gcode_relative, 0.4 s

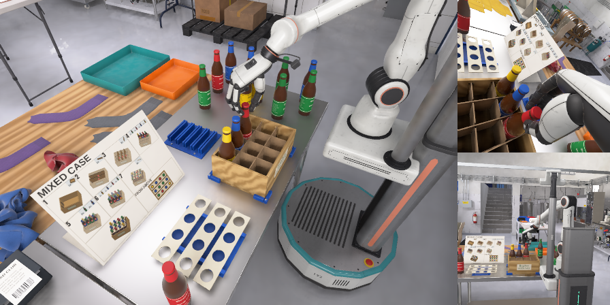R 485 267 234, -1 2 -100, 71 71 1, 20, tips 22 46 176, 34 87 178, 8 89 178, -14 61 79, -31 59 72. Base. Camera 137 1034 859, 34 -61 -71, -88 -48 0

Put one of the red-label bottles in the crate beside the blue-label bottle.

G91 G1 X0.6 Y-0.1 Z-13.6 A0.0 B0.0 C0.0 S5.2
